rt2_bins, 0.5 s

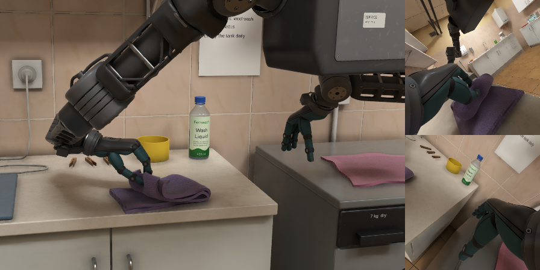R 346 -189 97, 1 0 -100, 100 -9 1, 95, tips 15 -8 124, 21 102 125, 4 102 125, -12 103 121. L 432 216 51, -33 -44 -83, 49 67 -55, 0, tips 26 -47 121, 20 -64 126, 4 -45 125, -13 -48 121. Base. Camera -762 771 463, 83 -50 -22, -51 -86 3

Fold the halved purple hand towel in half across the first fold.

0 128 128 128 128 128 128 1 128 128 128 128 128 128 128 128 128 128 128 128 140 118 138 127 128 128 255 128 128 128 128 128 128 128 128 128 128 128 128 128 128 128
